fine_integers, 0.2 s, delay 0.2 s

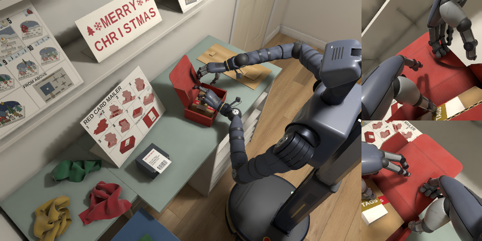R 635 -92 979, 36 31 -88, 67 57 47, 72, tips 15 3 124, 22 90 125, 4 89 125, -13 91 122, -28 91 108. L 609 1 954, 86 3 -51, -51 -3 -86, 91, tips 16 3 126, 24 -103 125, 6 -103 126, -10 -40 66, -21 -39 60. Base. Camera 82 852 2033, 37 -48 -79, -79 -61 0
63533,-9169,97921,12027,26026,6559,7155,1512,334,12445,2199,9031,12499,389,8946,12526,-1296,9088,12174,-2758,9132,10847,60898,55,95415,-16229,15457,-8952,9062,1567,307,12563,2359,-10253,12540,623,-10258,12567,-974,-3996,6593,-2140,-3897,5959,0,0,0

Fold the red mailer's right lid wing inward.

65719,-8501,96903,12589,25662,6416,7427,1504,324,12442,2181,9332,12511,395,9117,12548,-1195,9204,12172,-2781,9292,10838,60828,138,94090,-16303,15596,-8754,9559,1495,3704,10915,2358,-10273,12506,611,-10323,12517,-980,-3996,6556,-2123,-3897,5963,1,0,1
